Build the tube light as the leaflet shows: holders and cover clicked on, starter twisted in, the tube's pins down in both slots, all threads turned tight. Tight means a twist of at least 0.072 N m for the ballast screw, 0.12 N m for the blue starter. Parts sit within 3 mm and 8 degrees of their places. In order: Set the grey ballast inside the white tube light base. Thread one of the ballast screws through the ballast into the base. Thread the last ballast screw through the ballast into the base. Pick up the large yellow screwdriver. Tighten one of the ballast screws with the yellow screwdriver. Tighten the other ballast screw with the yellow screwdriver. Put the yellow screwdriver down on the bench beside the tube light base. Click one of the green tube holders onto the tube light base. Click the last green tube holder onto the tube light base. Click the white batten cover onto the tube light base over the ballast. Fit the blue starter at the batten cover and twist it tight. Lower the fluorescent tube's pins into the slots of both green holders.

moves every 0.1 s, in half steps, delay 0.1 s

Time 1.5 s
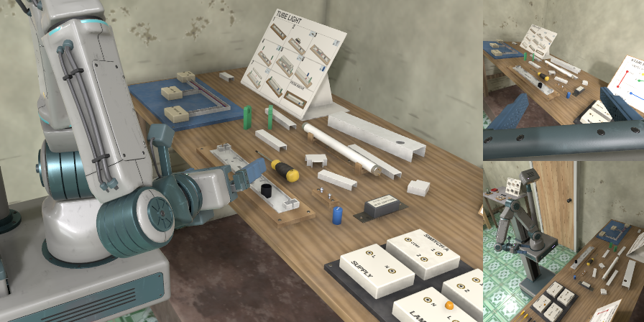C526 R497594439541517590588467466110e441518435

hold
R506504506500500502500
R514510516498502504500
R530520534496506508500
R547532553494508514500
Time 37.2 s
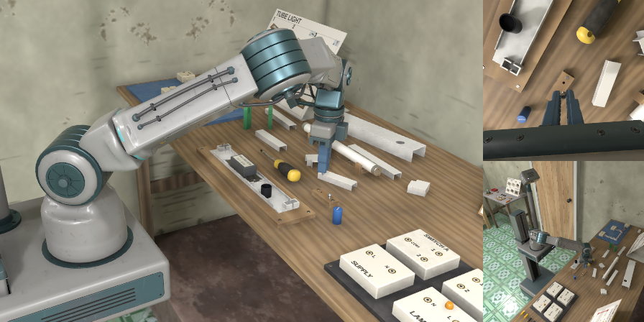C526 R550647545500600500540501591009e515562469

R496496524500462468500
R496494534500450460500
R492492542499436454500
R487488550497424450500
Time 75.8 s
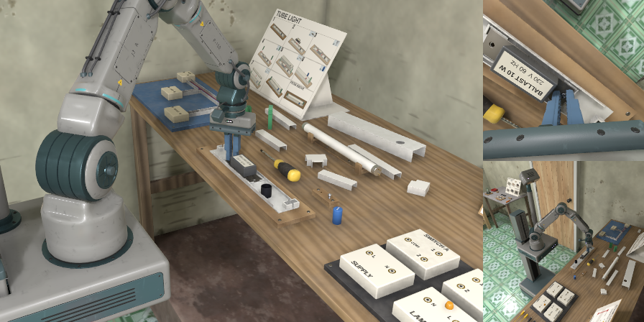C526 R496660585500600501409500541009e455543534

R500498500500606498500
R500498500500606498500
R500500500500606500500
R500500500500606500500
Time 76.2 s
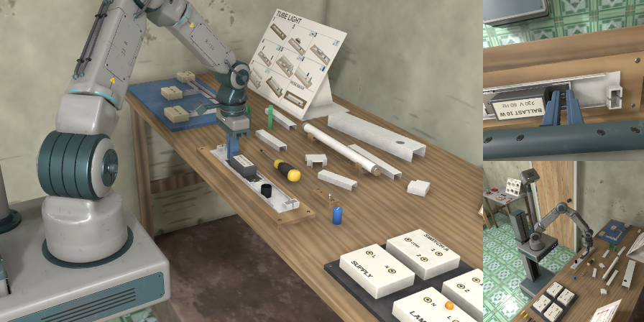C526 R496660585500600500465500594009e447545539

R500500500500606500500e464518522
R500500500500606500500
R500500500500606500500
R502500500500606500500
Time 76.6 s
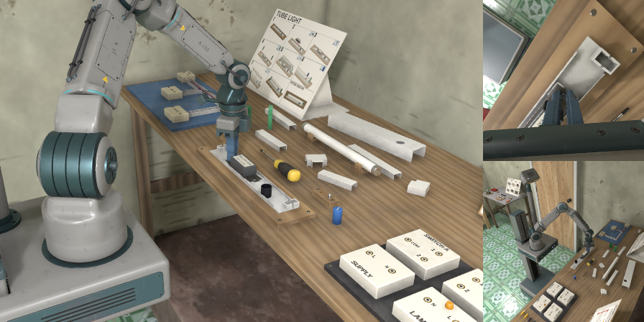C526 R495660585500600500542500591008e440549543

R502500500500606500500
R500500500500606498500e464528520
R500500500500608498500
R500500500500608500500
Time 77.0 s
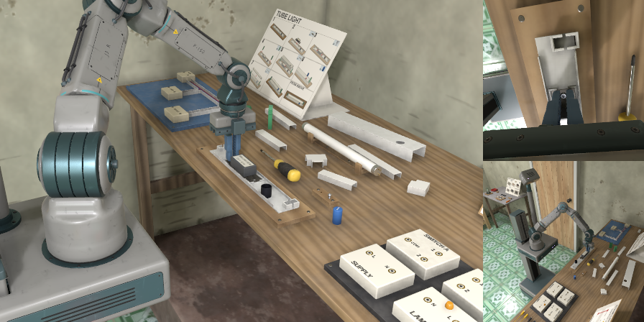C526 R496660585500600500594500534008e433553547

R500500500500606500500
R502502500500598500500
R500502500500558500500e482520512
hold
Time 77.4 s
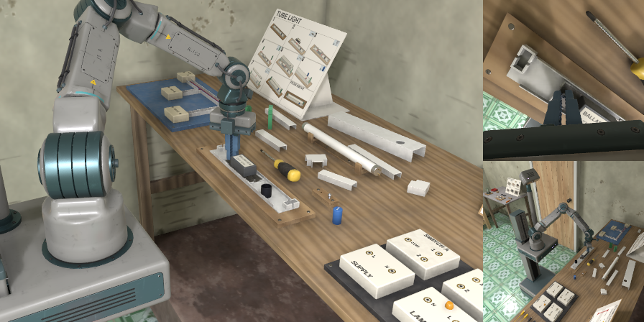C526 R496660585500600500591500458006e428559550

hold
R500500500500500500509
hold
hold
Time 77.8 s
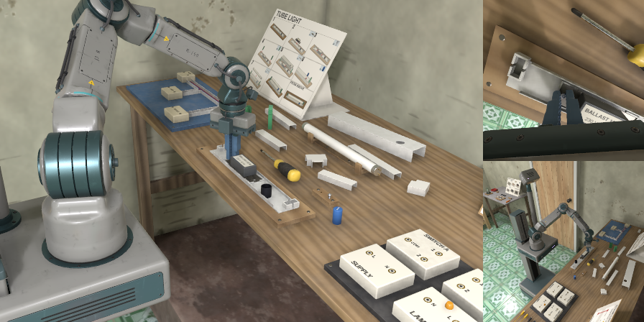C526 R496660585500600500587500450015e427560551

hold
R500494500
R500488500
R500480498
R504472496500496500500
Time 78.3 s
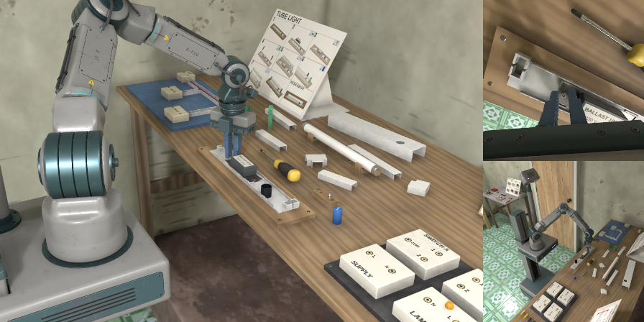C526 R496659585500600500587500450015e426559551

R514464490500484500500
R526460480500468500500
R544456465500444500500
R561456451500424500508
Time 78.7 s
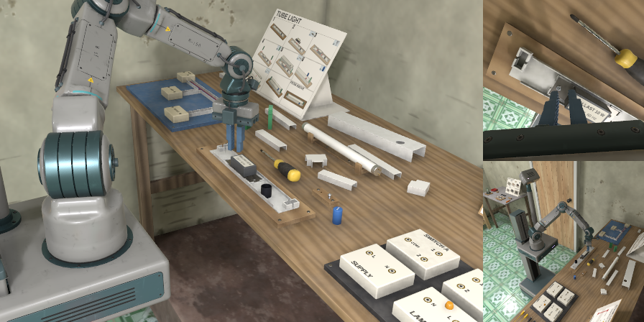C526 R498652583500600500592500461015e428554548

R571462443500412500500e560460467
R573470441500408500500
R571482443500406500500
R573492443500408500500
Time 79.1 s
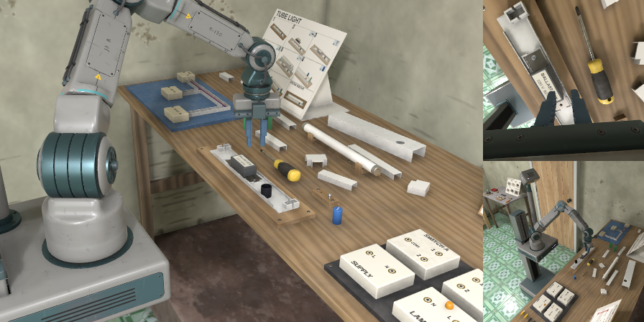C526 R512644572500600500598500522023e441546540

R575500441500406500500
R575504441500404500500
R575508441500404500500e572496469
R573516439500404500500e570502471
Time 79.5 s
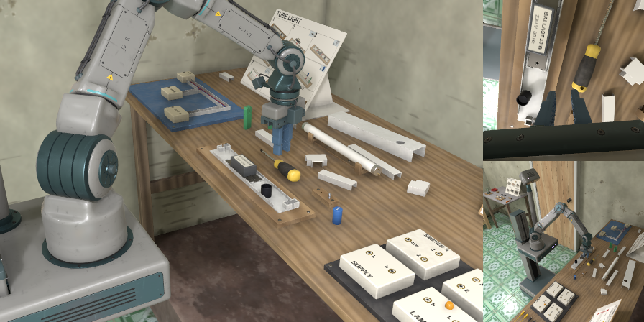C526 R528643559500600500560500580023e457541532

R573528441500404500500
R573538441500406500500
R569542445500412500500
R561542451500422500500
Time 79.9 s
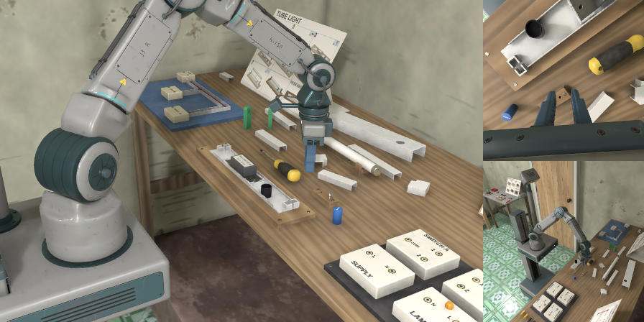C526 R544649546500600500494500600023e473543526

R542532465502444500500
R526520478502466498500
R512508490500484498500
hold
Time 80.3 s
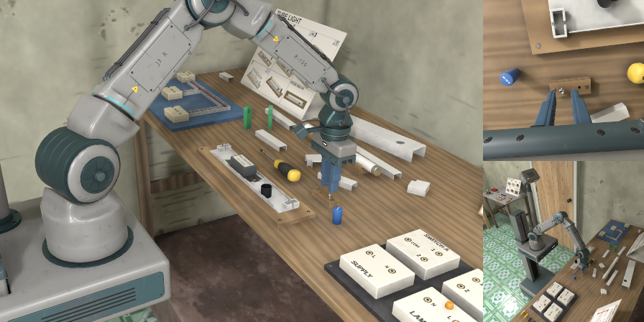C526 R554656538500600500452500588023e484547520

hold
R500500500500500500500
hold
hold
R498508500
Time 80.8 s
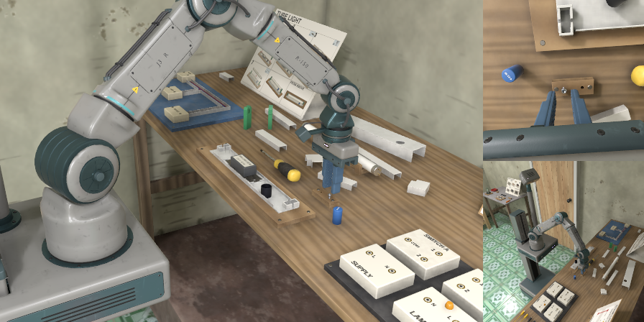C526 R554656538500600500450500587023e485547520

R498516500
R498520500
R498516500500502500500
R498510500
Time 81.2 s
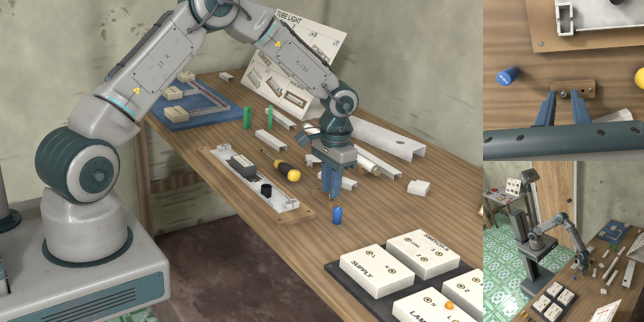C526 R554659538500600500450500587023e486548520

hold
hold
R500500498500500500485
hold
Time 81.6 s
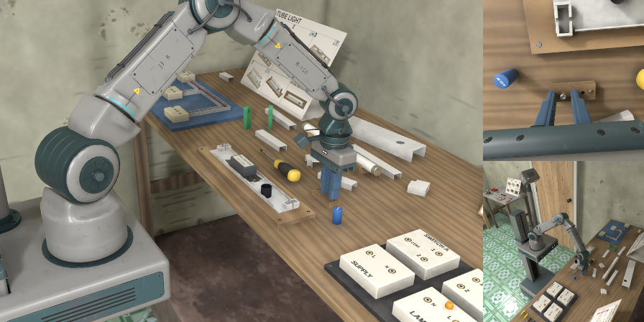C526 R554660538500600500451500587023e486549521

hold
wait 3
R494492504
R484482510
R468466520
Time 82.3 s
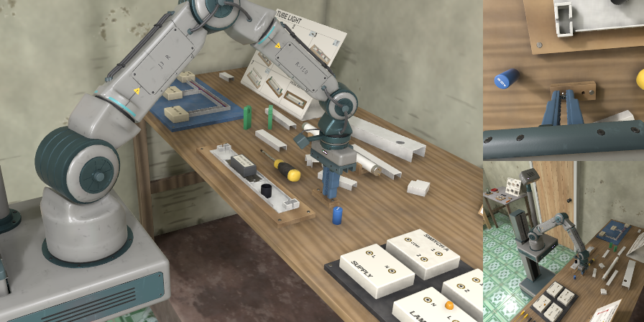C526 R553660538500600500451500587009e486549521

R454452531
R446444533500498500500
R444442531500494500500e442462499
R448448529500478500500
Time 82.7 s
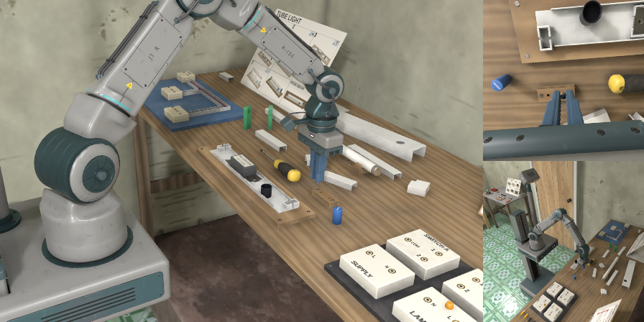C526 R545651544500600500451500587009e477542521

R454458525500460502500
R464472520500436502500
R470484514500416500500
R472490512500404500500
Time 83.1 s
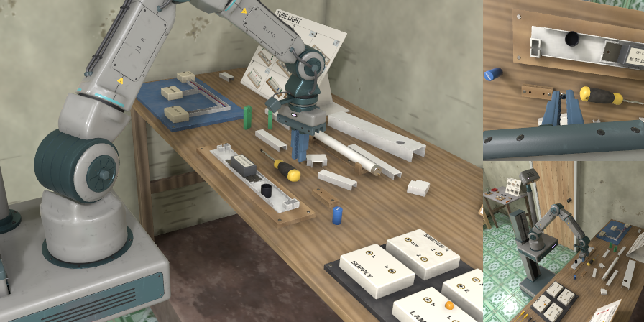C526 R535642549500600500428500569009e469535518

R474492510500400500500
R474496510500398500500
R474500510500398500500e502490484
R474504512500400500500e502492486
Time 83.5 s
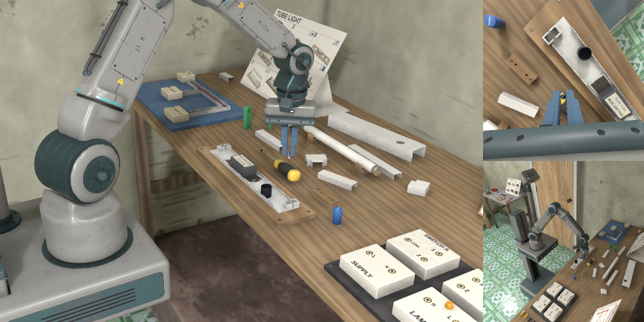C526 R529640551500600500400500503009e469531512

R474508510500400502500e506494484
R474508510500398502500
R474508510502398500500
R474508510502400500500
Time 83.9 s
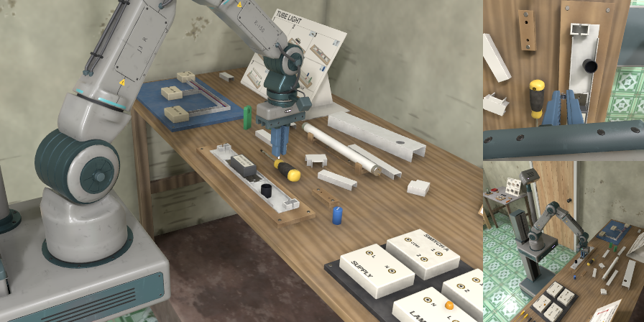C526 R523641554500600500425500433009e470530509

R474508510500400500500
R474514510500398500500
R472518512502398500500
R474522510502400500500e514504496
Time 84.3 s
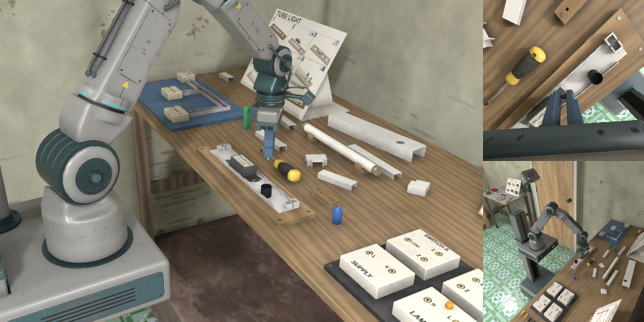C526 R518644556500600500491500400009e473530505

R476524510500402500500
R476528510500410500500
R480530508500424500500e532516488
R488528504500450500500e536518486
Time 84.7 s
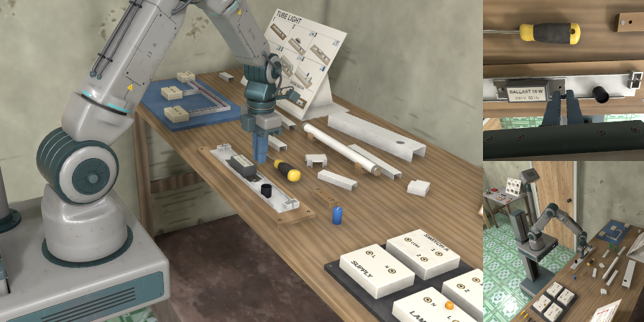C526 R512649558500600500559500419009e477531505

R494526502502474500500e532518490
R496520500502490500500e524514494
R498514500e516510496
hold
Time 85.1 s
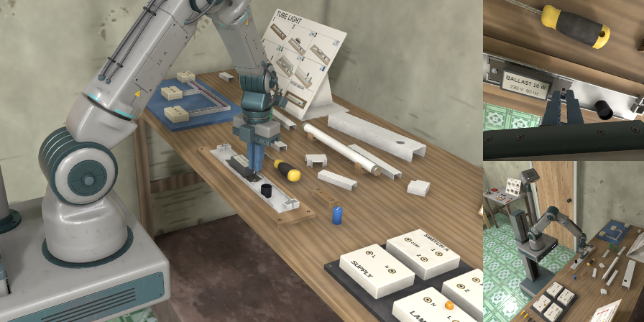C526 R510655559501600500578500437009e483534502

hold
R500500500500500500500
hold
hold
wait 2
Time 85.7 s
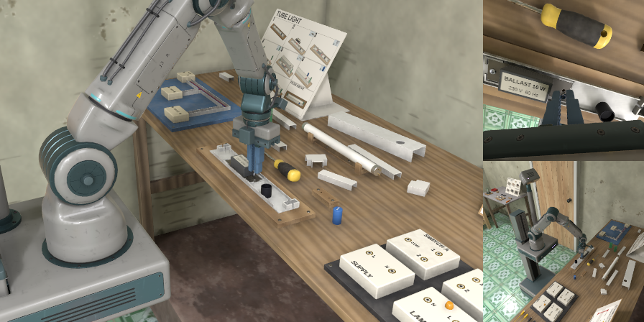C526 R510656559501600500578500437009e484535502

R500502498
R500506498e510506496
R500508498498500500500e514508494
R500510498e512508496
R498510500
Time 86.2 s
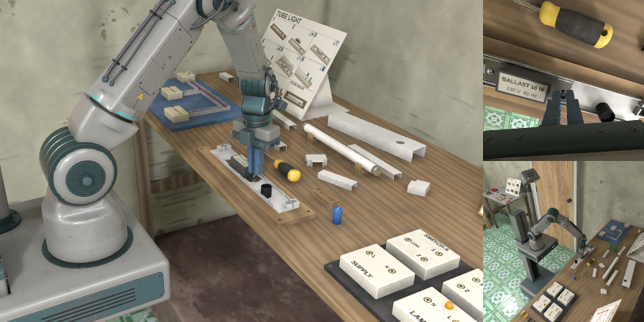C526 R510657559501600500578499437009e486536502

R498510500
R500508500
R500508500
R500500500
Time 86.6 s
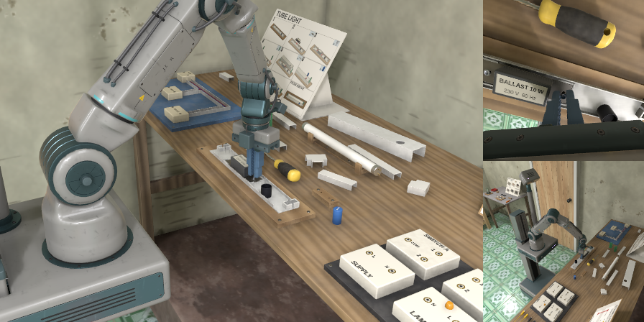C526 R510658559501600500578499437009e487537502

hold
hold
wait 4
R502502500
hold
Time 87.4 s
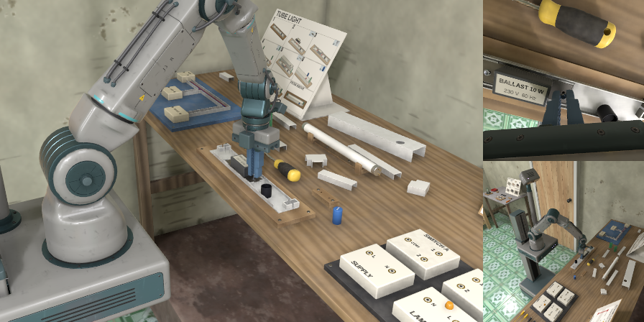C526 R510658559501600500578499437009e487537502

R500504500
R498504500
hold
R496504498
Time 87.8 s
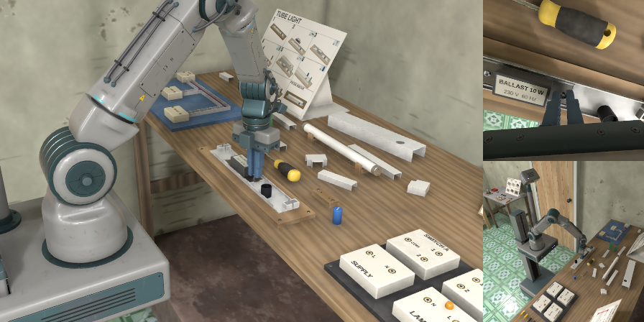C526 R510659559501600500578499437009e487537502

R496504496
R498504496
R500504496
R502504496
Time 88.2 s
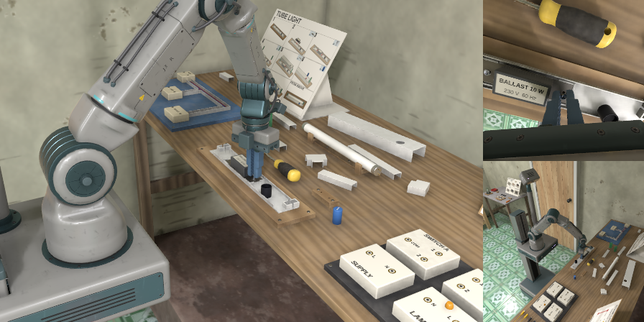C526 R510659559501600500578499437009e487537502

hold
R502504498
R502504500
R502502502
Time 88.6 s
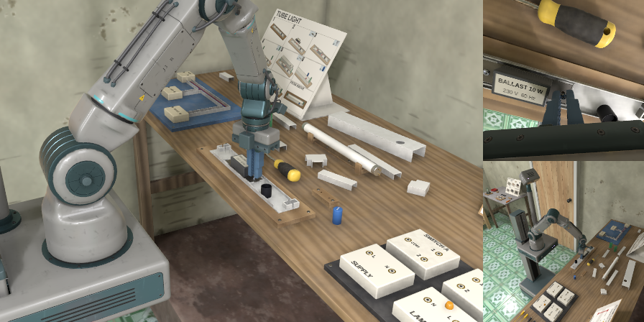C526 R510659559501600500578499437009e487537502

R500502500
R498504498
hold
hold
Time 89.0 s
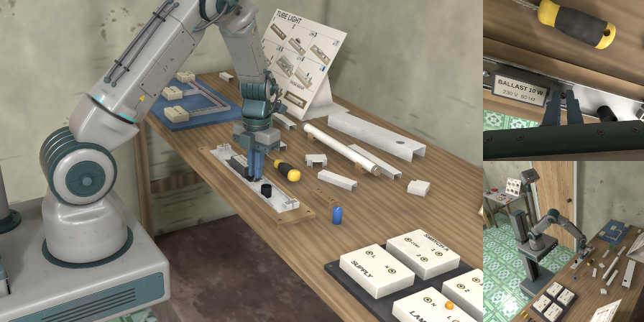C526 R510659559501600500578499437009e487538502

hold
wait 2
R498506500
R500504498
hold
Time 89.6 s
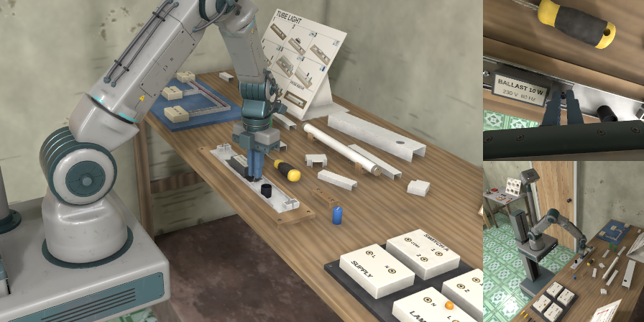C526 R510659559501600500578499437009e487538502

R498504498
R498506498
hold
R498508500
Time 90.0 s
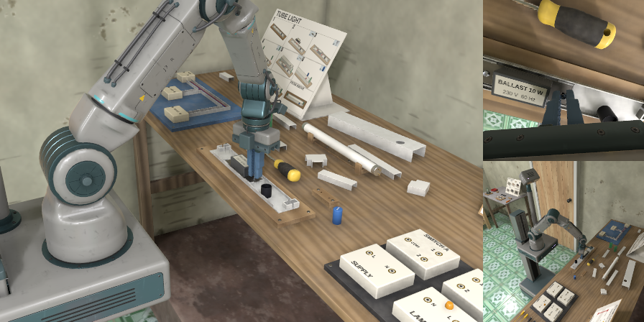C526 R510659559501600500578499437009e487538502

R498506500
hold
R498504498
R500504498
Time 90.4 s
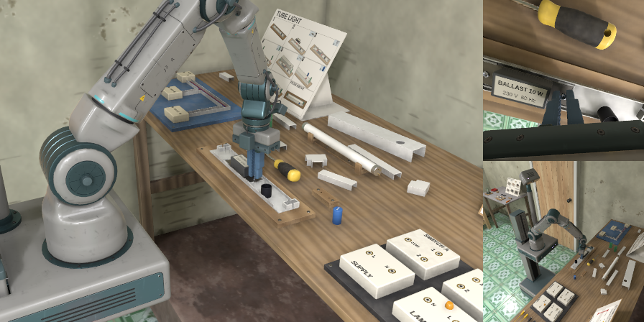C526 R510659559501600500578499437009e487538502

hold
R498504500
hold
R500506498
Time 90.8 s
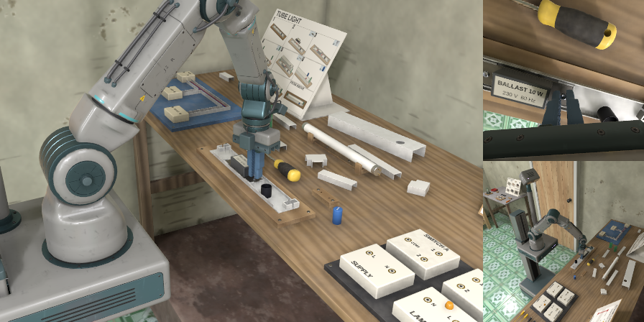C526 R510659559501600500578499437009e487538502

hold
R498504498
hold
R498504500
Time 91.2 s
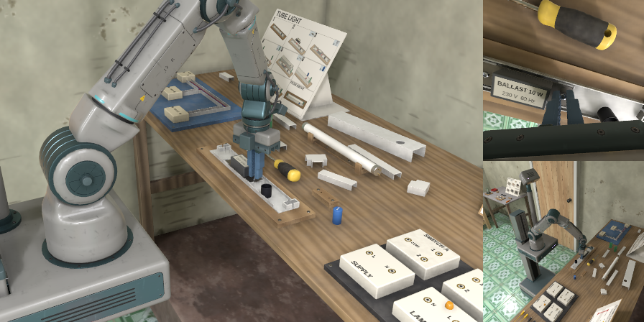C526 R511659559501600500578499437009e487538502

R498506500
hold
R498506500
R500506500
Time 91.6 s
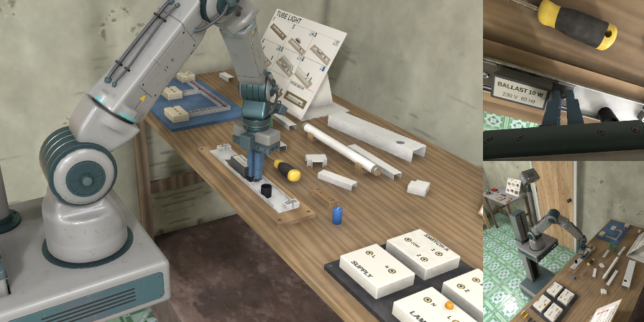C526 R511660559501600500578499437009e487538503

hold
hold
hold
R500504498
R500506500
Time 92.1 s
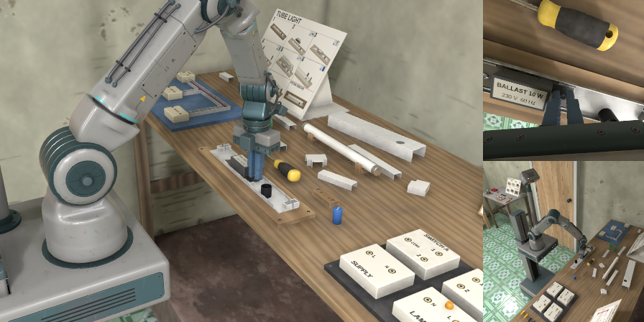C526 R511660559501600500578499437009e488538503

hold
R498506498
R498506498
R500506498
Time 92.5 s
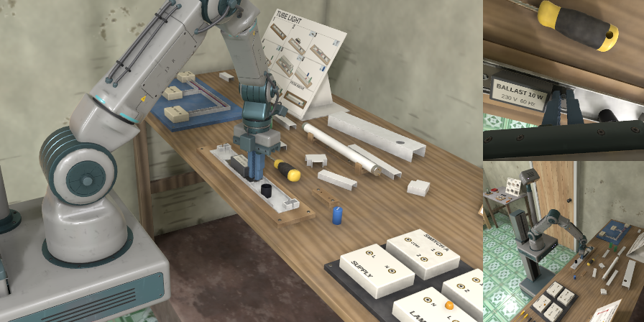C526 R511660560501600500578499437009e488539503

hold
R500504498
hold
R500504500
